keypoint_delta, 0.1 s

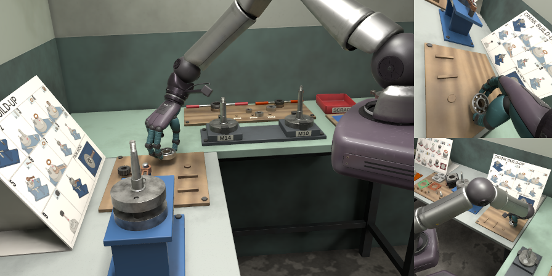R -131 454 974, 0 100 0, -67 0 -74, 46, tips 15 16 124, 24 77 125, 6 77 125, -10 40 61, -21 40 55. Base. Camera 491, -1 40 92, 100 4 0

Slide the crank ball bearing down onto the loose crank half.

R500457464491500487508500512t500515498i499492499m500492498r500500498l500500499 B500500500
